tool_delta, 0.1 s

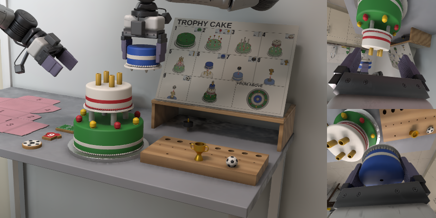R -46 174 1158, 0 100 0, 92 0 -39, 86. L -285 234 1287, 75 64 -17, 22 0 98, 94. Base. Camera 465, 1 26 96, 100 -4 0

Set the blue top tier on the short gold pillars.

R517440500500500500496 L500500500 B500500500
